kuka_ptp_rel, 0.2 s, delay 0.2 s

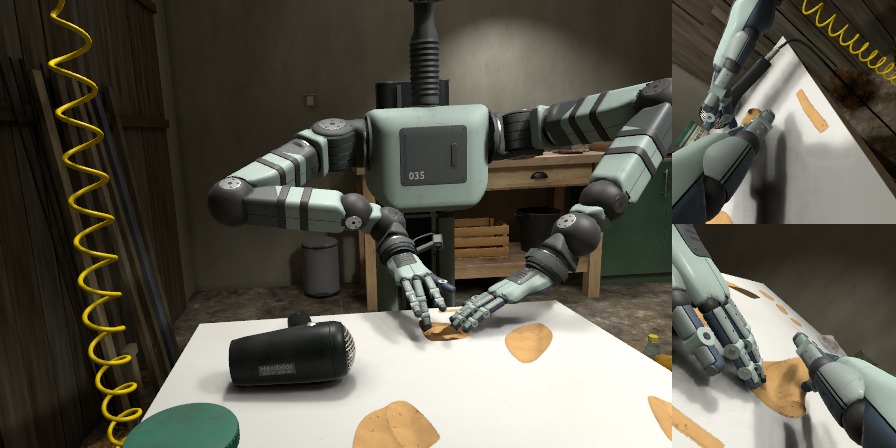R joints 66 47 86 136 26 79 -53, 436 -82 766, 34 20 -92, 94 -3 34, 12, tips 47 87 62, 22 119 84, -4 105 104, -15 121 83. L joints 104 33 42 109 0 -3 -94, 447 27 735, 6 -19 -98, -24 95 -20, 25, tips 46 -87 63, 22 -121 81, 5 -128 86, -15 -121 82. Torso joints 609. Camera 1147 -240 1064, -98 2 -19, 3 100 -5

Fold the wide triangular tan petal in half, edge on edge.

R: PTP_REL {A1 -3.22, A2 -2.41, A3 4.89, A4 -2.87, A5 -0.41, A6 -0.92, A7 -5.46}
R: GRIP(19.2)
R: SET_index({index_x -0.5, index_y -1.6, index_z 0.6})
R: SET_middle({middle_x 2.8, middle_y 4.5, middle_z -3.6})
L: PTP_REL {A1 0.11, A2 0.00, A3 0.04, A4 -0.02, A5 0.08, A6 -0.11, A7 0.10}
L: GRIP(9.9)
SET_torso({t1 -1.0})
